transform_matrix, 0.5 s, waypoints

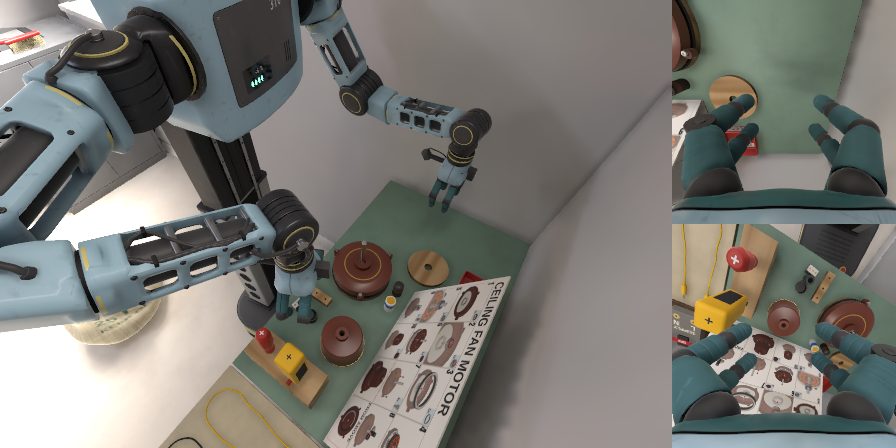R 307 -263 1050, 0 1 -100, -28 96 1, 60, tips 19 -39 121, 19 38 120, -19 38 120, -19 -38 120. L 484 188 952, 0 0 -100, 18 98 0, 60, tips 18 38 131, 19 -39 131, -19 -38 131, -19 38 131. Base. Camera 475 -452 1583, -28 54 -79, 90 43 -2
right matrix: -0.960 -0.280 0.002 0.307 -0.280 0.960 0.011 -0.263 -0.005 0.010 -1.000 1.050; gripper: 0.060; thumb: 0.019 -0.039 0.121; index: 0.019 0.038 0.120; middle: -0.019 0.038 0.120; ring: -0.019 -0.038 0.120
left matrix: -0.984 0.180 0.002 0.484 0.180 0.984 0.003 0.188 -0.001 0.003 -1.000 0.952; gripper: 0.060; thumb: 0.018 0.038 0.131; index: 0.019 -0.039 0.131; middle: -0.019 -0.038 0.131; ring: -0.019 0.038 0.131
base: 0.000 0.000 0.000

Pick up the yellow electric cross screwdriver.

right matrix: -0.985 0.171 0.003 0.328 0.171 0.985 0.003 -0.365 -0.002 0.004 -1.000 1.038; gripper: 0.061; thumb: 0.019 -0.038 0.121; index: 0.019 0.037 0.120; middle: -0.019 0.037 0.120; ring: -0.019 -0.039 0.120
left matrix: -0.984 0.180 0.003 0.485 0.180 0.984 0.002 0.188 -0.002 0.003 -1.000 0.952; index: 0.019 -0.038 0.131; middle: -0.019 -0.037 0.131; ring: -0.019 0.037 0.131
